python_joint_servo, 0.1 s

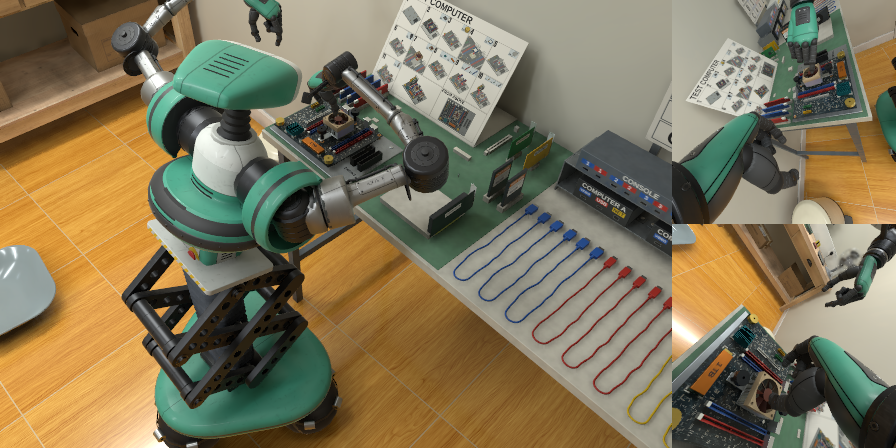R joints 121 31 -81 116 93 -60 -5, 438 81 964, 30 0 -95, 1 100 1, 29, tips 15 17 125, 15 78 126, 6 44 74, -10 40 66, -22 39 60. L joints 1 97 43 98 127 -88 -41, 457 367 1024, 0 0 -100, -49 87 0, 28, tips 15 -17 124, 15 -77 126, 7 -43 74, -10 -40 66, -21 -39 59. Torso joints 126. Base. Camera -412 -952 1964, 43 51 -74, 76 -65 -1
right.servo_j([2.107, 0.537, -1.421, 2.022, 1.630, -1.053, -0.095])
right.gripper.move(0.029)
right.move_thumb(0.015, 0.017, 0.125)
right.move_index(0.015, 0.078, 0.126)
right.move_middle(0.006, 0.044, 0.074)
right.move_ring(-0.010, 0.040, 0.066)
right.move_little(-0.022, 0.039, 0.060)
left.servo_j([0.018, 1.686, 0.747, 1.716, 2.220, -1.542, -0.711])
left.gripper.move(0.028)
left.move_thumb(0.015, -0.017, 0.124)
left.move_index(0.015, -0.077, 0.126)
left.move_middle(0.007, -0.043, 0.074)
left.move_ring(-0.010, -0.040, 0.066)
left.move_little(-0.021, -0.039, 0.059)
torso.move(0.126)
base.move(0.000, 0.000, 0.000)

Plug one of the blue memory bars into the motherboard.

right.servo_j([2.106, 0.536, -1.421, 2.019, 1.627, -1.051, -0.096])
right.move_index(0.015, 0.077, 0.126)
right.move_middle(0.007, 0.044, 0.074)
right.move_ring(-0.011, 0.040, 0.066)
right.move_little(-0.021, 0.039, 0.060)
left.servo_j([0.018, 1.685, 0.747, 1.716, 2.219, -1.542, -0.711])
left.move_thumb(0.015, -0.016, 0.124)
left.move_little(-0.022, -0.039, 0.059)
